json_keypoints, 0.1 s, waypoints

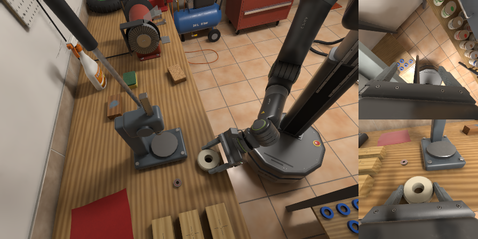R 633 -319 22, 58 -58 -57, -71 -71 0, 79. L 641 235 102, 0 0 -100, 0 -100 0, 110. Camera 839 -229 640, -40 -38 -84, -55 83 -11
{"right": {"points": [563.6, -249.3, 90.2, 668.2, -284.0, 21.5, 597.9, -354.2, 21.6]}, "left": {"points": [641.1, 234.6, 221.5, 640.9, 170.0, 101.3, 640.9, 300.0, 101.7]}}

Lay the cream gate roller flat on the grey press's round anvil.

{"right": {"points": [563.8, -249.3, 97.6, 664.9, -287.1, 28.6, 601.7, -350.4, 28.6]}, "left": {"points": [640.7, 234.5, 221.7, 640.7, 169.9, 101.5, 640.6, 299.9, 101.9]}}
